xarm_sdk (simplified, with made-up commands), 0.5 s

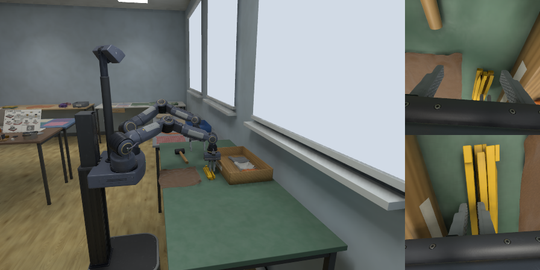R 625 -58 40, 0 0 -100, -100 3 0, 15. L 564 151 120, 0 -34 -94, 100 1 -1, 90. Base. Camera 260 -1587 688, 19 95 -25, 98 -19 0
right.set_servo_cartesian([625.4, -57.8, 40.0, -179.9, -0.2, -91.8])
right.set_gripper_position(119)
left.set_servo_cartesian([563.5, 151.2, 119.6, -179.6, 20.0, 90.7])
left.set_gripper_position(694)
base.move(0.0, 0.0, 0.0)

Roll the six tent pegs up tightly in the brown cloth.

right.set_servo_cartesian([621.6, -56.4, 46.5, -180.0, 0.2, -91.8])
right.set_gripper_position(211)
left.set_servo_cartesian([563.5, 151.1, 119.6, -179.6, 20.0, 90.7])
